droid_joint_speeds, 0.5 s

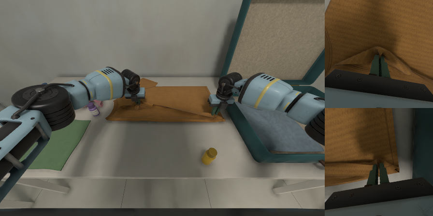R joints 110 38 -92 69 -93 82 -148, 616 -301 35, -1 0 -100, 0 -100 0, 7. L joints 114 13 -106 47 -90 65 -142, 710 156 30, 24 1 -97, 1 -100 -1, 3. Torso joints 399. Base. Head 0 46. Camera 197 0 505, 70 0 -72, 0 -100 0

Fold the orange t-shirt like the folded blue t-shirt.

[0.05, 0.06, 0.01, 0.14, 0.01, 0.06, 0.08, 0.93, 0.19, 0.14, -0.05, 0.37, 0.06, 0.11, 0.18, 0.99, 0.000, 0.000, 0.000, 0.000, 0.00, 0.00]
